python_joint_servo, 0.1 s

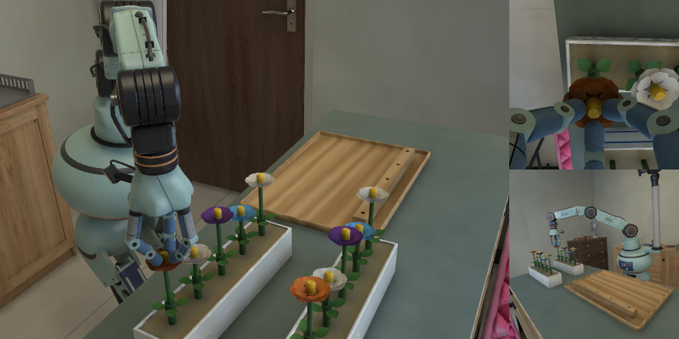R joints 45 50 43 5 82 -105, 463 -469 207, -1 -1 -100, 51 86 -1, 13, tips 0 -17 146, 14 8 147, -9 6 144. Torso joints 274. Base. Camera 918 -985 699, -44 77 -46, 87 48 -3
arm.servo_j([0.791, 0.869, 0.744, 0.092, 1.432, -1.832])
arm.gripper.move(0.013)
arm.move_thumb(0.000, -0.017, 0.146)
arm.move_index(0.014, 0.008, 0.147)
arm.move_middle(-0.009, 0.006, 0.144)
torso.move(0.274)
base.move(0.000, 0.000, 0.000)

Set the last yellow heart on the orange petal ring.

arm.servo_j([0.791, 0.870, 0.743, 0.092, 1.431, -1.832])
arm.gripper.move(0.017)
arm.move_thumb(0.000, -0.019, 0.146)
arm.move_index(0.015, 0.008, 0.147)
arm.move_middle(-0.011, 0.007, 0.144)
